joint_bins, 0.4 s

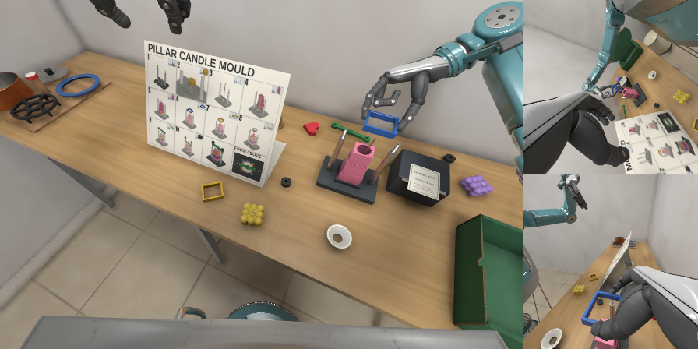R joints 74 36 -37 55 108 -107 -25, 508 -243 224, -59 31 -74, 47 88 0, 37, tips 16 11 124, 16 82 125, 6 45 63. L joints 97 43 -40 108 102 -92 -34, 451 152 419, 46 -3 -89, 7 100 0, 54, tips 15 -12 124, 21 -81 125, 4 -82 125. Torso joints 295. Base. Head 2 54. Camera 146 2 520, 58 2 -81, 3 -100 0

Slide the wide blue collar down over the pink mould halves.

111 121 125 116 118 136 102 58 128 128 128 128 128 128 128 128 128 128 128 128 128 128 128 128 142 128 128 128 128 128 128 128 128 128 128 128 128 128 128 128
